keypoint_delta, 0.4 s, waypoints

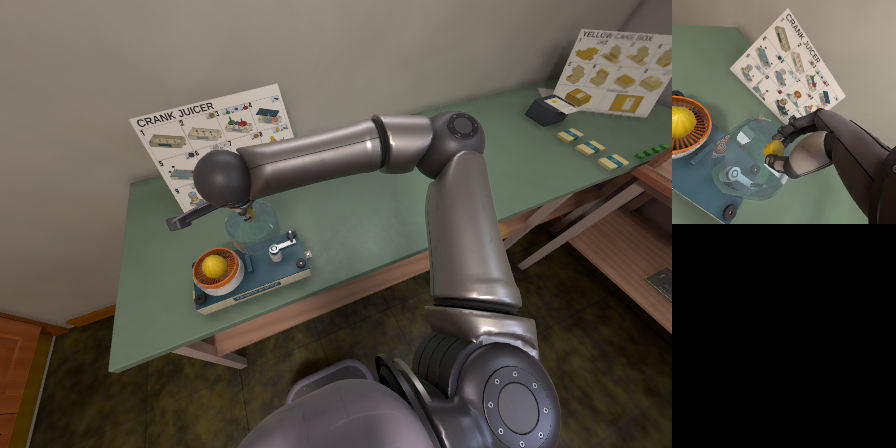R -183 390 304, 1 100 0, -37 0 93, 17, tips 13 23 104, 20 52 105, 5 53 105, -8 36 47. Base. Head -22 55. Camera 631, 0 82 57, 100 0 0

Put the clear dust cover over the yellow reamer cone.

R393511443498500516498500483t501514496i499494498m500494498r500500500 B500500500 E500500
